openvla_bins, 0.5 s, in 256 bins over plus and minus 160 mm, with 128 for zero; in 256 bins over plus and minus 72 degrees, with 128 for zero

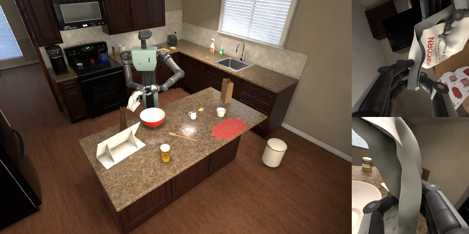R -449 -181 2159, -12 59 -80, -92 -36 -13, 1, tips 0 -21 143, 23 -4 145, 0 -2 146, -23 -3 145. L -338 -263 2068, -95 20 -22, 15 96 23, 1, tips 0 10 145, 23 -1 146, 0 -8 148, -23 0 145. Base. Camera 2303, 0 -81 -59

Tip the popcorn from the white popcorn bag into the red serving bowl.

120 134 134 132 112 152 0 128 128 128 128 128 128 128 128 128 128 128 128 141 145 143 122 124 111 1 128 128 128 128 128 128 128 128 128 128 128 128 128 128 128
